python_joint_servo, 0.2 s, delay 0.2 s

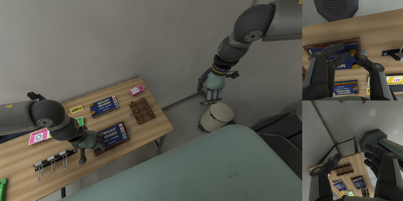R joints -2 117 6 140 -70 19 -24, 333 -376 229, 0 0 -100, -98 18 0, 60, tips 0 -39 145, 23 38 146, 0 38 146, -23 38 146. L joints 95 42 -114 134 -72 -12 81, 351 179 66, 0 0 -100, 14 99 0, 7, tips 0 13 145, 23 -29 147, 0 -12 147, -23 -29 146. Torso joints 760. Base. Head -22 55. Camera 120 -28 655, 53 -21 -82, -37 -93 0
right.servo_j([-0.036, 2.048, 0.097, 2.443, -1.222, 0.335, -0.426])
right.gripper.move(0.060)
right.move_thumb(0.000, -0.039, 0.145)
right.move_index(0.023, 0.038, 0.146)
right.move_middle(0.000, 0.038, 0.146)
right.move_ring(-0.023, 0.038, 0.146)
left.servo_j([1.657, 0.737, -1.988, 2.342, -1.261, -0.205, 1.414])
left.gripper.move(0.007)
left.move_thumb(0.000, 0.013, 0.145)
left.move_index(0.023, -0.029, 0.147)
left.move_middle(0.000, -0.012, 0.147)
left.move_ring(-0.023, -0.029, 0.146)
torso.move(0.760)
base.move(0.000, 0.000, 0.000)
head.move(-0.380, 0.961)

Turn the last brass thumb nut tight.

right.servo_j([-0.042, 2.045, 0.095, 2.443, -1.219, 0.327, -0.426])
right.move_thumb(0.000, -0.040, 0.145)
right.move_ring(-0.023, 0.039, 0.146)
left.servo_j([1.672, 0.731, -2.014, 2.333, -1.234, -0.203, 2.346])
left.gripper.move(0.006)
left.move_thumb(0.000, 0.013, 0.144)
left.move_index(0.023, -0.030, 0.146)
left.move_middle(0.000, -0.011, 0.147)
torso.move(0.762)
